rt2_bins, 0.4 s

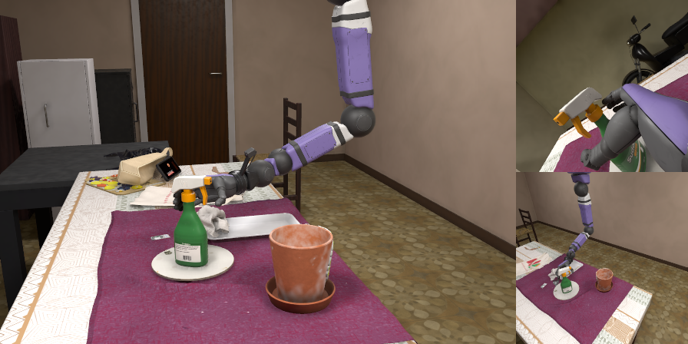R 432 -137 172, 88 43 -19, 45 -89 8, 90, tips 15 -5 122, 21 99 120, 4 101 123, -13 100 119, -28 98 100. Base. Camera 1233 679 536, -76 -60 -25, -62 79 -1

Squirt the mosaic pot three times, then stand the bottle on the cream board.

0 91 111 133 128 128 128 8 128 128 128 128 128 128 128 128 128 128 128 128 128 128 128 128 128 128
